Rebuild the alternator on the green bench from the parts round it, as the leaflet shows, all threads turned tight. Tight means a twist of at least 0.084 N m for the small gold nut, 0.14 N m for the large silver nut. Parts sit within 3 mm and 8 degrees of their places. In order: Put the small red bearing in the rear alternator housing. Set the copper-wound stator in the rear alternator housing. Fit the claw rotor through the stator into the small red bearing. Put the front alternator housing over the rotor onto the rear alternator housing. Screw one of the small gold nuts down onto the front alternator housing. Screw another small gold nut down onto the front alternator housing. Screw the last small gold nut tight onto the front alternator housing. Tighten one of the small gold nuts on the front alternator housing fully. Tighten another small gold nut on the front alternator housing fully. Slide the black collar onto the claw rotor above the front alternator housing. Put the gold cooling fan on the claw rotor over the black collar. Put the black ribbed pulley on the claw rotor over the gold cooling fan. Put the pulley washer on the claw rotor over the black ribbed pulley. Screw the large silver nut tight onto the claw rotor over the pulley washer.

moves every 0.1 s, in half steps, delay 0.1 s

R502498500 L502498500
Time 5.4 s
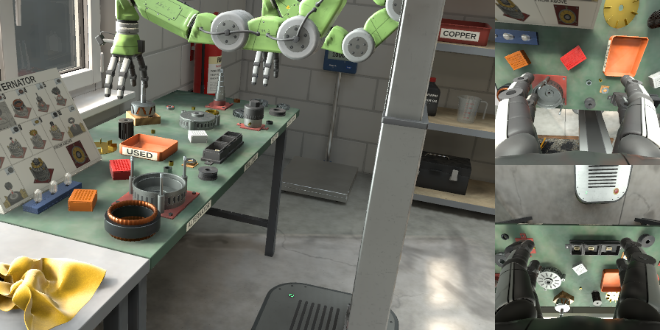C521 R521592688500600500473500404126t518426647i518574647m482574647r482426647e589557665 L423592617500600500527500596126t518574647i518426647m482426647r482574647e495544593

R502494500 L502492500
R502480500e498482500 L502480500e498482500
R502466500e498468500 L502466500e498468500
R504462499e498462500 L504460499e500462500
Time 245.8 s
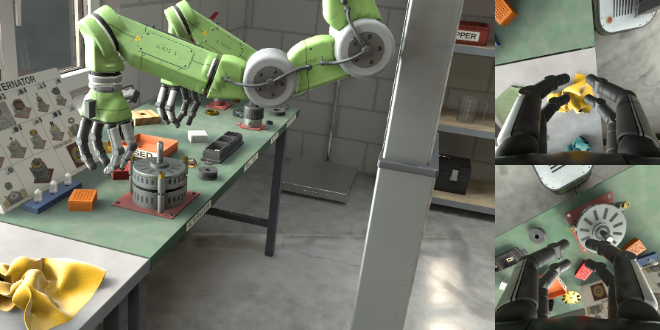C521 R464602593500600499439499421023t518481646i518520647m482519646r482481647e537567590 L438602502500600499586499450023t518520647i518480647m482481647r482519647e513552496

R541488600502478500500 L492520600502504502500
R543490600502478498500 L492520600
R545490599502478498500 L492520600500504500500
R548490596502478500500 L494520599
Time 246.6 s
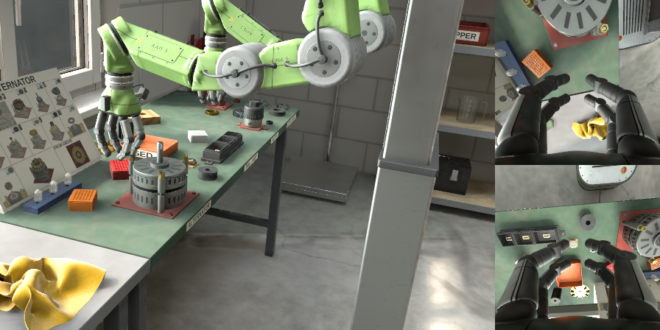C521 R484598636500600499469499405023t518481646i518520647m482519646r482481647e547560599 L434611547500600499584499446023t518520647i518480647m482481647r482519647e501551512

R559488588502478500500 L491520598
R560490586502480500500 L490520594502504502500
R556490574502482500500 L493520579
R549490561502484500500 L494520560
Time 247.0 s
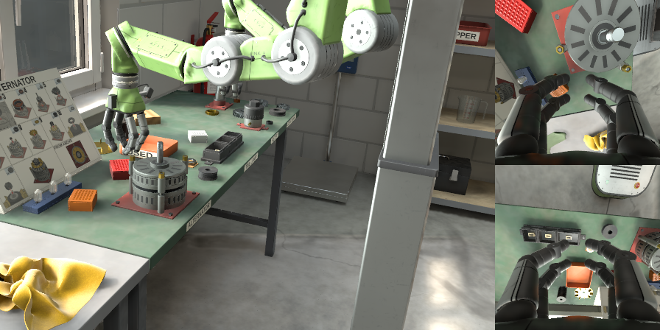C521 R497596655500600499484499401023t518481646i518520647m482519646r482481647e549557603 L433616568500600499582499443023t518520647i518480647m482481647r482519647e494548523

R537492543504488497500 L495516538
R523494524502492498500 L499512516
R510496508502496500500 L501506504
L500500498500502500500
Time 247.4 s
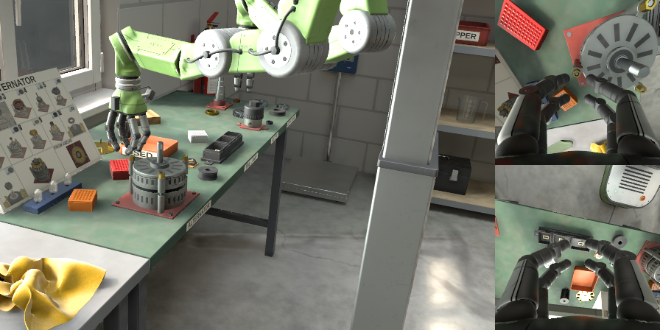C521 R504595664500600499492499400023t518481646i518520647m482519646r482481647e549555606 L432620576500600500582500443023t518520647i518480647m482481647r482519647e492548527

hold
R502498498
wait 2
R501498496
hold
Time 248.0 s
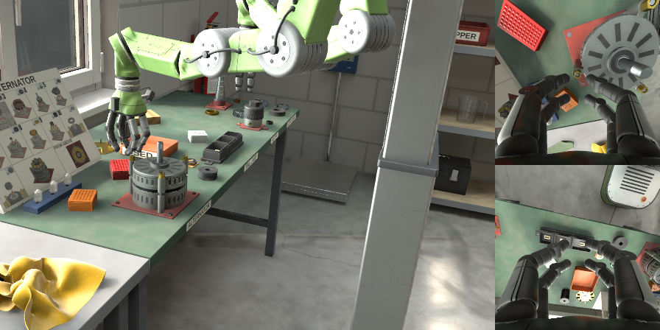C521 R504595664500600500492500400023t518481646i518520647m482519646r482481647e549555606 L432620576500600499582500442023t518520647i518480647m482481647r482519647e491548527

hold
hold
L502502498
L501508496502500500500
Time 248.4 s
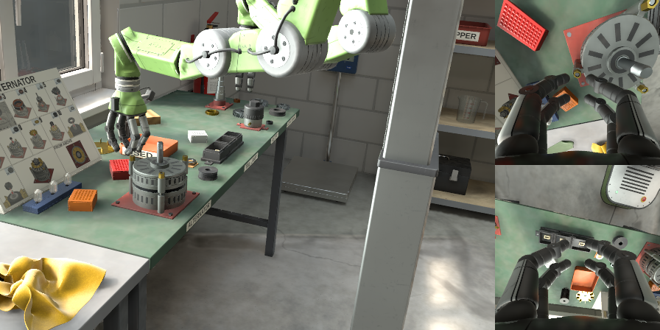C521 R504595664500600500492500400023t518481646i518520647m482519646r482481647e549555606 L432620576500600499582500442023t518520647i518480647m482481647r482519647e491548527

L501516494
R501498496 L501520494500498502500
L501520496
L502518498
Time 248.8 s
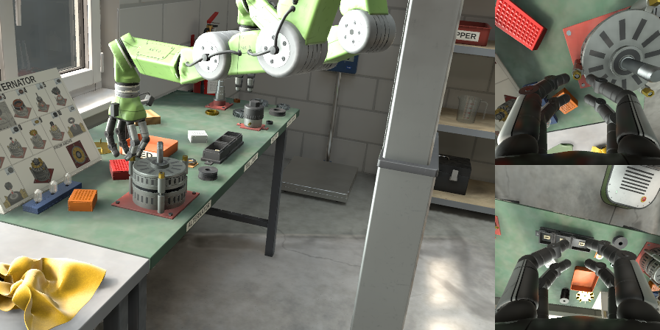C521 R504595664500600500492500400023t518481646i518520647m482519646r482481647e549555605 L432624575500600500582500443023t518520647i518480647m482481647r482519647e491549527

L502512498
L502506498
hold
hold
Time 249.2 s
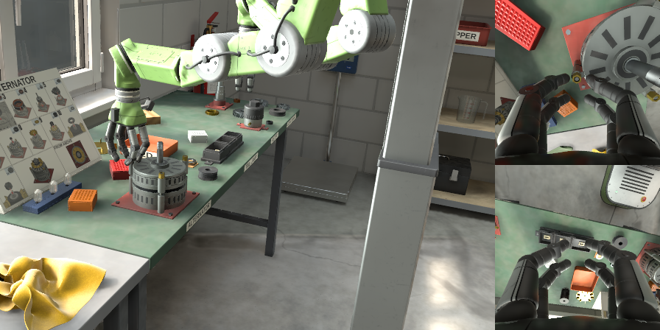C521 R504595664500600500492500400023t518481646i518520647m482519646r482481647e549555605 L432626575499600500582500443023t518520647i518480647m482481647r482519647e491550527

hold
hold
hold
hold
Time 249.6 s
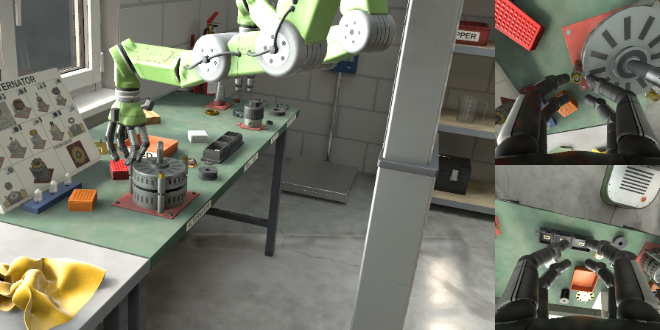C521 R504595664500600500492500400023t518481646i518520647m482519646r482481647e549555605 L432626575499600500582500443023t518520647i518480647m482481647r482519647e491550527

hold
hold
hold
hold
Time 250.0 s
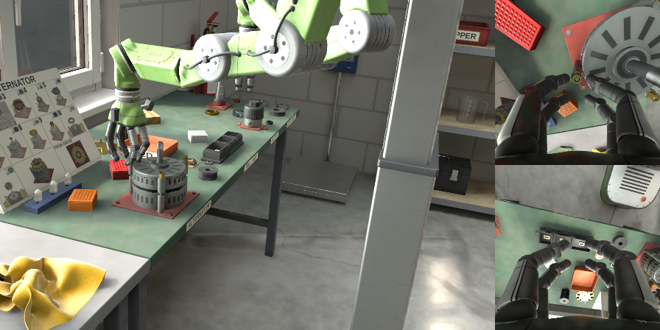C521 R504595664500600500492500400023t518481646i518520647m482519646r482481647e549555605 L432626575499600500582500443023t518520647i518480647m482481647r482519647e491550527

hold
hold
hold
hold
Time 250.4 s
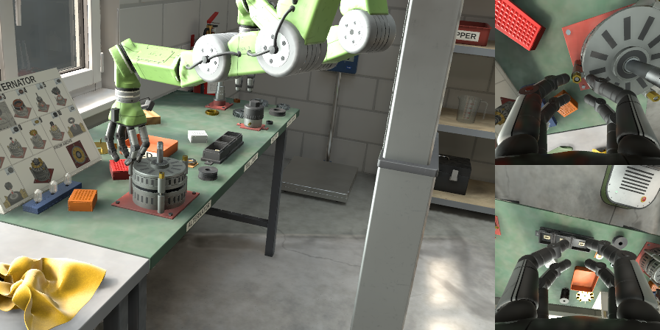C521 R504595664500600500492500400023t518481646i518520647m482519646r482481647e549555605 L432626575499600500582500443023t518520647i518480647m482481647r482519647e491550527

hold
Lt500497500i500502500m500502500r500498500
Lt500494500i500505500m500505500r500495500
Li500505500
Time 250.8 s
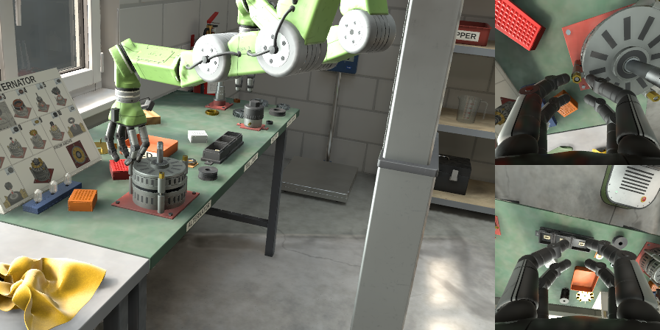C521 R504595664500600500492500400023t518481646i518520647m482519646r482481647e549555605 L432626575499600500582500443019t518517647i518482647m482482647r482518647e491550527

Lt500494500i500505500m500505500r500495500
Lt500494500i500505500m500505500r500495500
Lt500494500i500501500m500505500r500495500
Lt500500499m500505500r500495500
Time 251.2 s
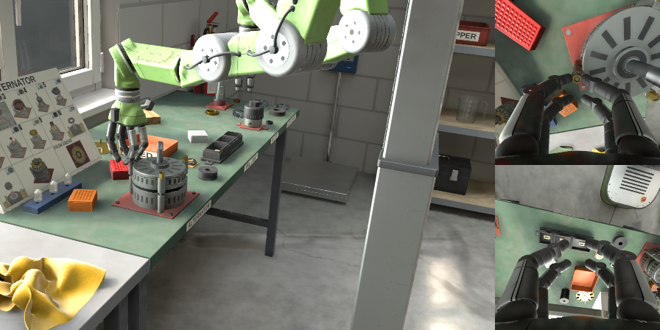C521 R504595664500600500492500400023t518481646i518520647m482519646r482481647e549555605 L432626575499600500582500443010t518512648i518485647m482488647r482512647e491550527

Lm500505500r500495500
R500498498 Lm500505500r500495500
Lm500505500r500495500
Lt500489496i500516493m500514493r500486493
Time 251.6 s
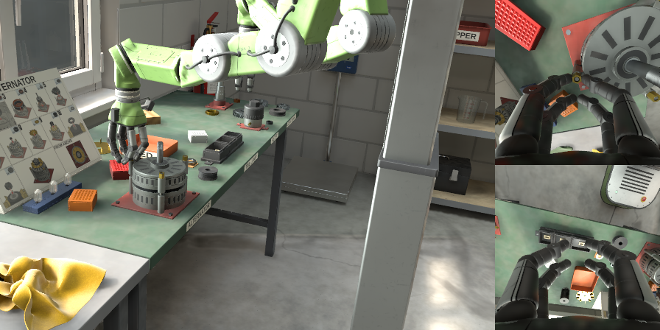C521 R504595664500600500492500400023t518481646i518520647m482519646r482481647e549555605 L432627575499600500582500443012t518513646i518485647m482493647r482507647e491550527

Lt500478489i500532482m500529481r500472481
L502498498502502500500t500469481i500543470m500539468r500461468
L498498500502524500500r500462470
L495498503500548498500m500538470
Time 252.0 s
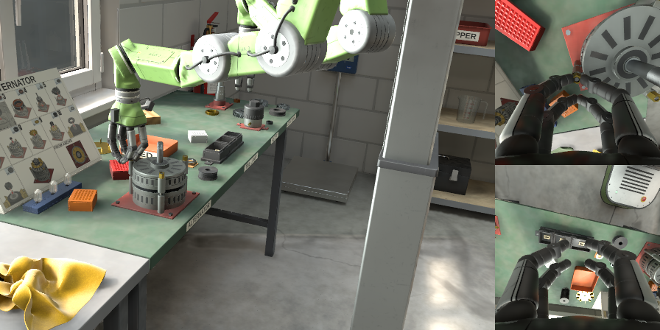C521 R504595664500600500492500400023t518481646i518520647m482519646r482481647e549555605 L432627575500600501578501437006t518510645i518487646m482496645r482505645e491550527

L493496507500572498500
L494496509500590500500
L495496513500598502500
L498496513500600500500
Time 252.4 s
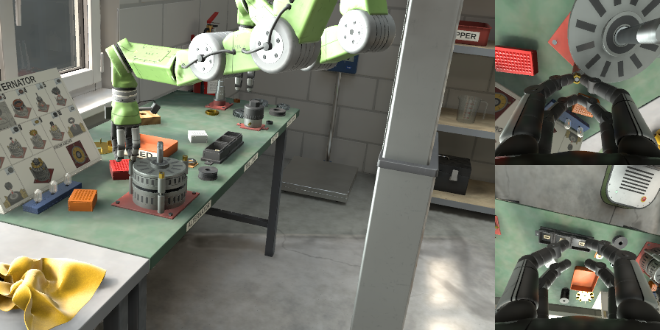C521 R504595664500600500492500400023t518481646i518520647m482519646r482481647e549555605 L430627578500600500525500403006t518510645i518488646m482496645r482505645e489550530

L501496514502600500500
L505498513502598500500
L506498511500584500500
L507496507500568500500
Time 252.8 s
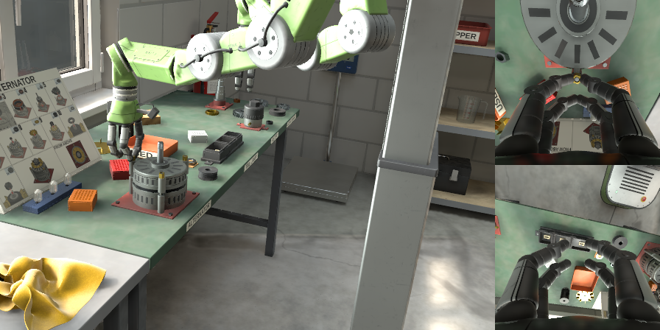C521 R504595664500600500492500400023t518481646i518520647m482519646r482481647e549555605 L430627581500600500456500410007t519510646i518487646m482496645r482505645e488550532

L507498503500540500500
hold
hold
hold
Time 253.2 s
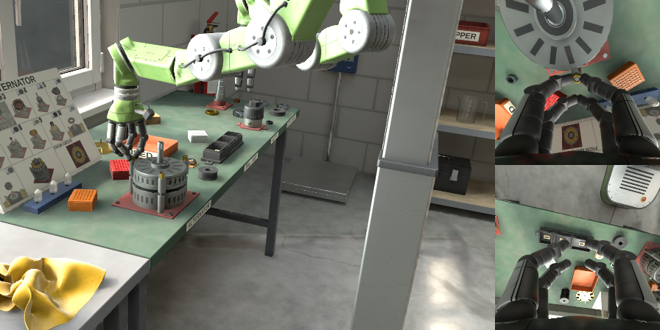C521 R504595664500600500492500400023t518481646i518520647m482519646r482481647e549555605 L430627582500600500441500419007t520510646i518487646m482496645r482505645e488551532

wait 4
Li501542472
hold
hold
Li501542472
Li501542472
Li502542472
Li502542472
Li502542472
Li502542472
Li502542472
Li502542472
Li502542472
Li502542472
Li502542472
Li503542472
Li503542472
Li503542472
Li503542472
Li503542472
Li503542472
Li503542472
Li503542472
Lt498474485i502537477m500533476r500467476
Lt499489495i502517493m500515492r500484492
Lt500501500i500500501m500500501r500500501
Lt500501500i500499500m500499500r500501500
Lt500501500i500498500m500499500r500502500
Lt500501499i500498499m500499499r500501499
Lt500503499i500496499m500496499r500504499
L502498498t499508500i500493500m500489500r500510500
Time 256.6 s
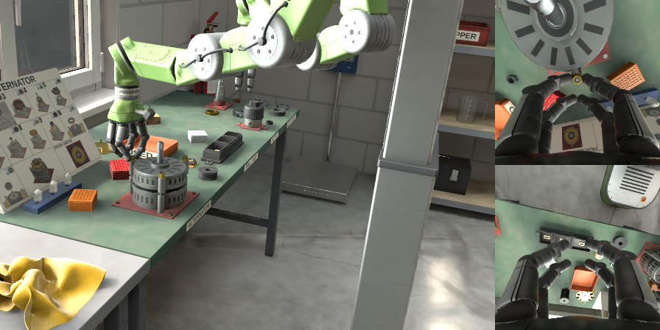C521 R504595664500600500492500400023t518481646i518520647m482519646r482481647e549555605 L430627582500600500441500419014t520514646i518484646m482492646r482508645e488551532

Li500495500r500511501
Lt499503501i500498500m500491501
hold
Li500501500
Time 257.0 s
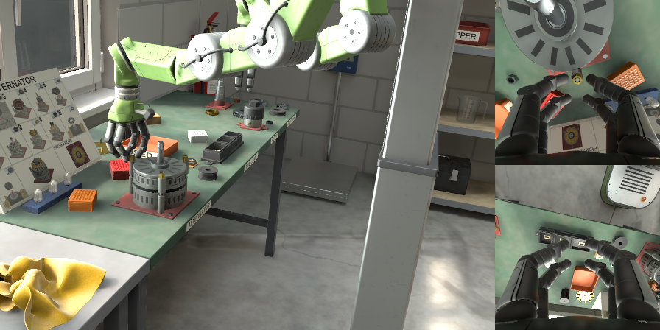C521 R504595664500600500492500400023t518481646i518520647m482519646r482481647e549555605 L430627582500600500441500419024t519519647i518480646m482481646r482518646e488551532

L502496498
L502490498r500501500
L502482498
L502476498
L502472498
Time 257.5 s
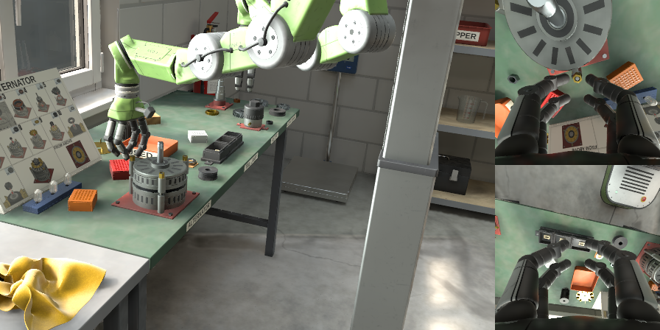C521 R504595664500600500492500400023t518481646i518520647m482519646r482481647e549555605 L430624582500600500441500419023t518519647i518480646m482481646r482519646e488550532

L502472498
L501478496
L502488498
hold
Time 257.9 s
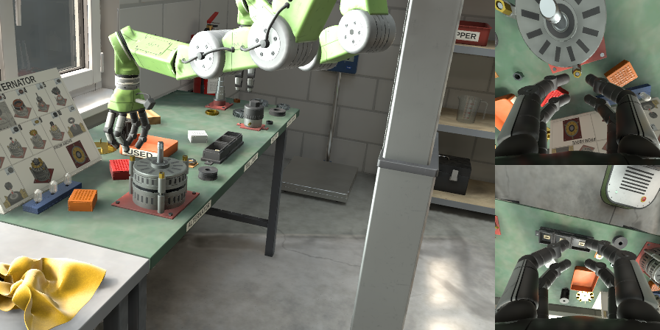C521 R504595664500600500492500400023t518481646i518520647m482519646r482481647e549555605 L430619582500600500441500419023t518519647i518480646m482481646r482519646e489549531

hold
hold
L508488498500494500500
L518476498502484500500
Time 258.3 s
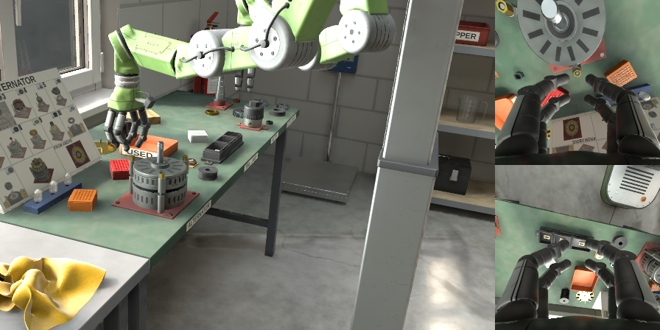C521 R504595664500600500492500400023t518481646i518520647m482519646r482481647e549555605 L431618582500600500443500418023t518519647i518480646m482481646r482519646e489549531

L535462499502470502500
L549452500500456500500
L562452504500442500500e537500491
L573460506500432498500
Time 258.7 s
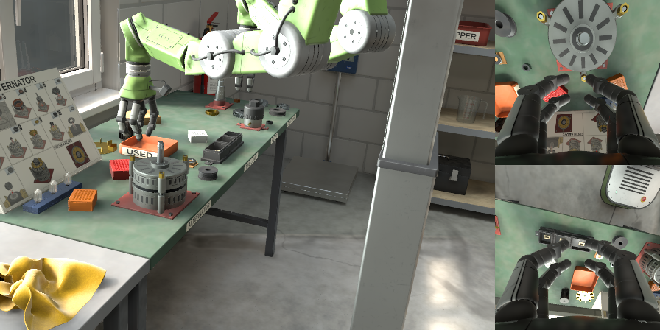C521 R504595663500600500492500400023t518481646i518520647m482519646r482481647e549555605 L441609583499600501471500404023t518519647i518480646m482481646r482519646e497549528

L578476505500426498500
L578494505500426498500
L572514504500434498500
L558532503500446498500
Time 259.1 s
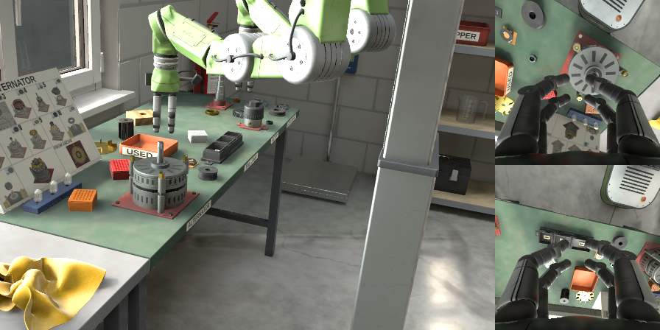C521 R504595664500600500492500400023t518481646i518520647m482519646r482481647e549555606 L457607584499600500525501403023t518519647i518480646m482481646r482519646e507549524

L541548500500462498500
L524554499500476500500
L512544500500488500500
L506530499
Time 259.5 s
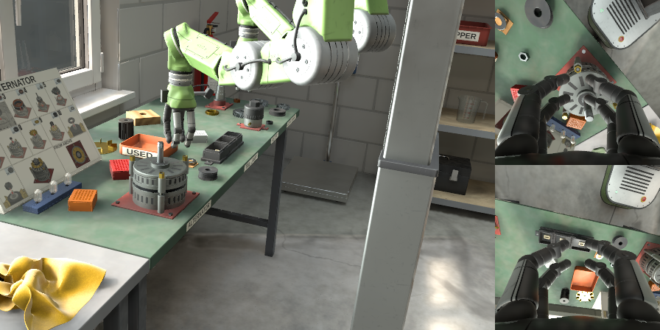C521 R504595664500600500492500400023t518481646i518520647m482519646r482481647e549555606 L463618584500600500544500410023t518519647i518480646m482481646r482519646e510553523

hold
L502502498
hold
hold
R502498498 L502502498502500500500
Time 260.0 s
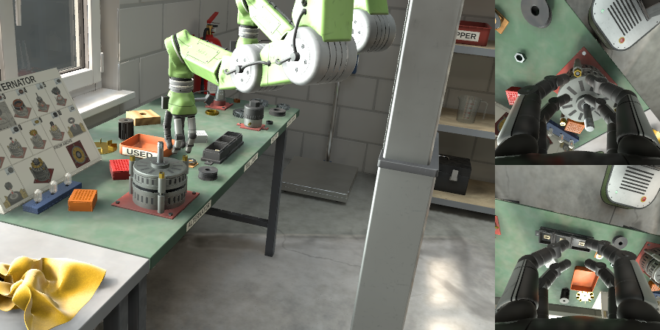C521 R504595664500600500492500400023t518481646i518520647m482519646r482481647e549555605 L464620584500600500544500410023t518519647i518480646m482481646r482519646e510553523

L502508498
L501516496
L501520496
L501522496
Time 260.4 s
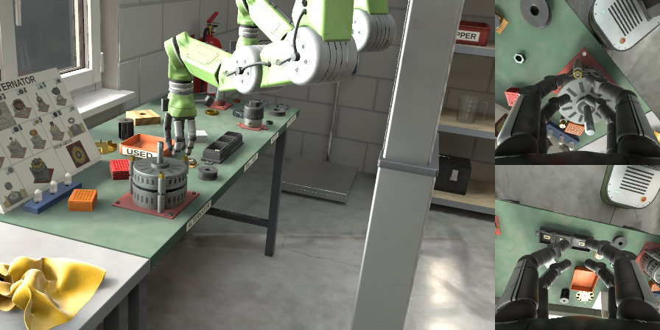C521 R504595664500600500492500400023t518481646i518520647m482519646r482481647e549555606 L464623584500600500544500410023t518519647i518480646m482481646r482519646e510554523

L502518498
L502514498
L502506498
hold
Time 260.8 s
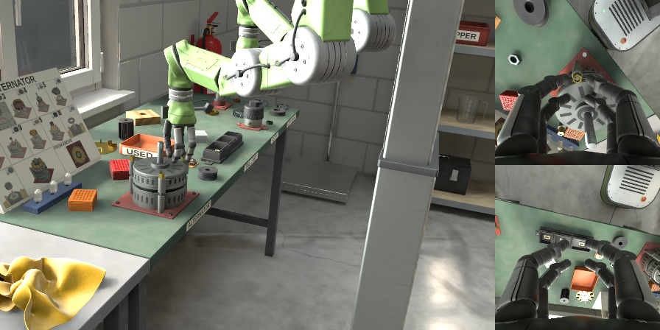C521 R504595664500600500492500400023t518481646i518520647m482519646r482481647e549555605 L464626584500600500544500410023t518519647i518480646m482481646r482519646e510555523

L502500498
hold
hold
Lt500497500i500502500m500502500r500498500
Lt500495500i500504500m500504500r500496500
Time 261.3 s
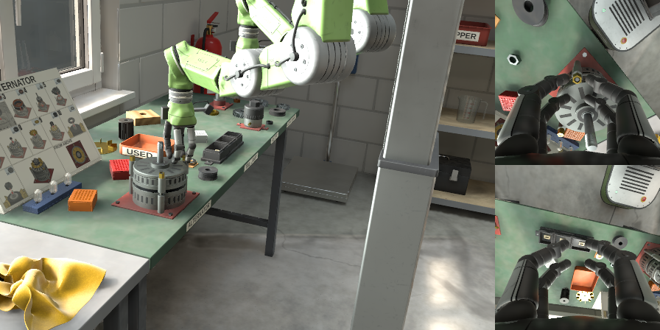C521 R504595664500600500492500400023t518481646i518520647m482519646r482481647e549555605 L464627584500600500544500410022t518519647i518480646m482481646r482519646e510556523

Lt500495500
Lt500495500i500504500m500504500r500496500
Lt500495500i500504500m500504500r500496500
Lt500495500i500504500m500504500r500496500
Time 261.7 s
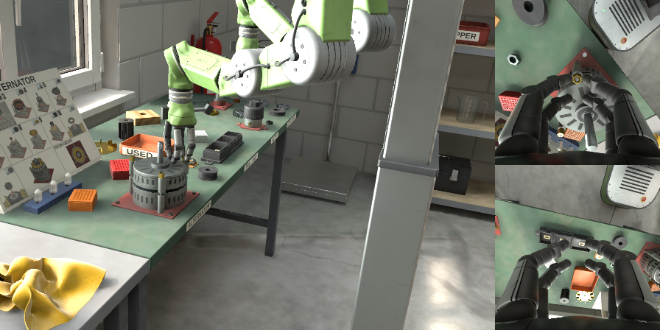C521 R504595664500600500492500400023t518481646i518520647m482519646r482481647e549555606 L464627584500600500544500410012t519513647i518485646m482486646r482515646e510556523

Lt500500499i500504500m500504500r500496500
Lt500501499i500499500m500504500r500496500
Lm500504500r500496500
Lm500504500r500496500
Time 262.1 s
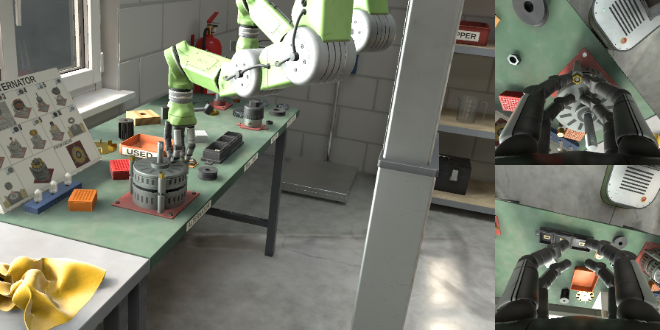C521 R504595664500600500492500400023t518481646i518520647m482519646r482481647e549555606 L464627584500600500544500410012t519513646i518485647m482490646r482510646e510556523

Lm500504500r500496500
Lm500504500r500496500
Lt500495498i500508497m500507497r500493497
Lt500483492i500525488m500523486r500477486
Lt500473485i500539476m500536473r500464473
Lt500471482i500541472m500539469r500461469
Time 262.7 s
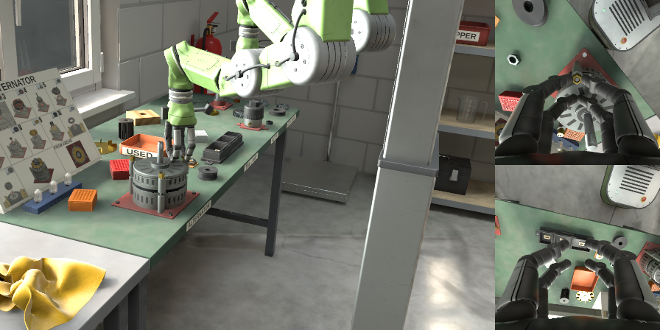C521 R504595664500600500492500400023t518481646i518520647m482519646r482481647e549555606 L464627584500600500544500410007t519511645i518488645m482495645r482505645e510556523

L502498498500506500500i500540473m500538471r500462471
L500498500500526500500
L499498504500552500500t500473483
L498496511500576500500
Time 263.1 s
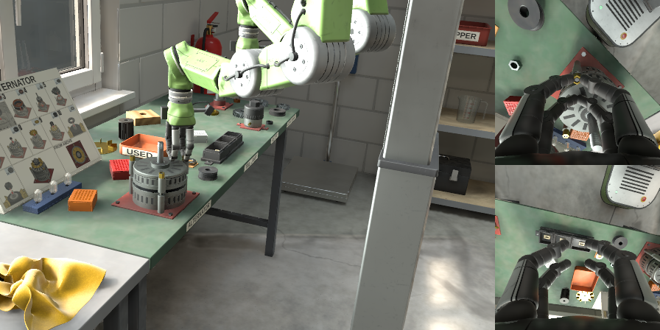C521 R504595664500600500492500400023t518481646i518520647m482519646r482481647e549555605 L463627585500600500525500403006t519510645i518488645m482495645r482505645e510556524

L500496512500592500500
L503496514500600500500
L507498513500602500500
L509496513500602500500
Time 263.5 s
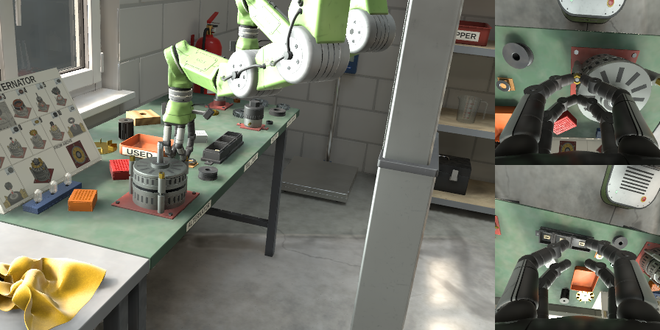C521 R504595664500600500492500400023t518481646i518520647m482519646r482481647e549555605 L463627588500600500454500411006t519510645i518488645m482495645r482505645e509557526

L510496510500600500500
L511496506502586500500
L511496502502564500500
L506498501500536500500
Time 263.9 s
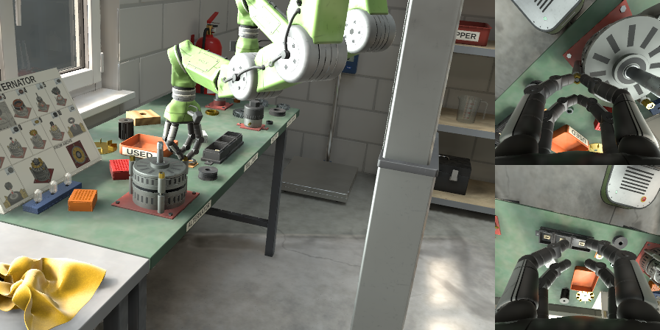C521 R504595664500600500492500400023t518481646i518520647m482519646r482481647e549555605 L465627590500600500410500456006t519510645i518488645m482495645r482505645e509559527

hold
hold
hold
hold
